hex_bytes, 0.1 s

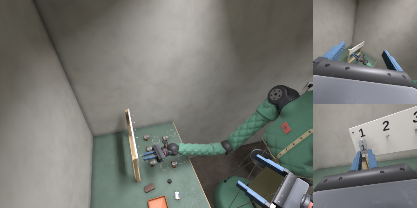R -71 953 535, -91 -18 -38, -39 2 92, 19. L 288 481 222, -66 12 74, 74 -4 67, 110. Camera 1203, 0 68 74, 100 0 0

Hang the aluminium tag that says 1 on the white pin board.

7FE7FF818800800800FFF800800800800800800000
